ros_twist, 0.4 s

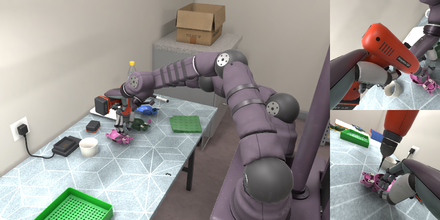R 734 -209 711, -6 40 -92, 43 84 33, 0, tips 16 34 139, 24 50 141, 6 49 141, -9 36 58, -23 35 52. L 720 -113 874, 25 11 -96, -93 30 -21, 0, tips 53 -51 126, 18 -24 103, 5 -26 73, -8 -23 67, -19 -21 73. Camera 85 770 1505, 35 -79 -50, -91 -42 2

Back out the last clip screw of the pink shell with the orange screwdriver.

right_twist: {linear: {x: 0.000, y: 0.000, z: 0.000}, angular: {x: 0.00, y: 0.00, z: 0.00}}
right_gripper: {position: 0.023}
right_thumb: {thumb_x: -0.002, thumb_y: -0.046, thumb_z: 0.006}
right_index: {index_x: 0.001, index_y: 0.037, index_z: 0.003}
right_middle: {middle_x: 0.001, middle_y: 0.044, middle_z: 0.006}
right_ring: {ring_x: 0.000, ring_y: -0.004, ring_z: 0.011}
right_little: {little_x: 0.001, little_y: -0.004, little_z: 0.009}
left_twist: {linear: {x: 0.060, y: 0.092, z: 0.000}, angular: {x: -0.04, y: 0.00, z: 0.00}}
left_gripper: {position: 0.000}
left_thumb: {thumb_x: 0.000, thumb_y: 0.000, thumb_z: 0.000}
left_index: {index_x: 0.000, index_y: 0.000, index_z: 0.000}
left_middle: {middle_x: 0.000, middle_y: 0.000, middle_z: 0.000}
left_ring: {ring_x: 0.000, ring_y: 0.000, ring_z: 0.000}
left_little: {little_x: 0.000, little_y: 0.000, little_z: 0.000}
